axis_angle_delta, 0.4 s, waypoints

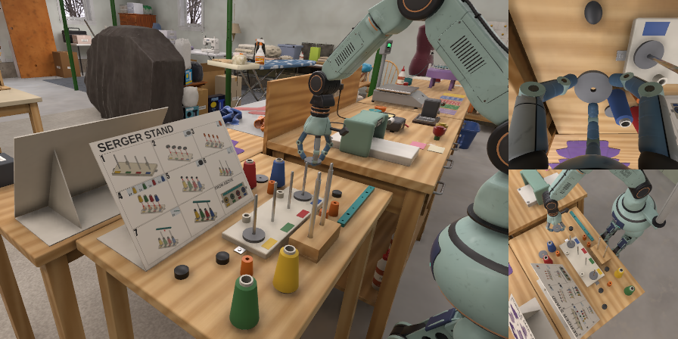R 495 -115 109, 1 0 -100, 45 89 1, 53, tips 0 -35 146, 30 17 146, -30 17 146. Camera 38 811 505, 55 -73 -41, -78 -62 5

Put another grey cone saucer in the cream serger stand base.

position: -1.7 8.1 8.1; rotation: 0.07 0.66 0.75 0.7; gripper: 3.8; thumb: 0.0 0.2 -0.1; index: -0.3 -0.1 -0.1; middle: 0.3 -0.1 0.0
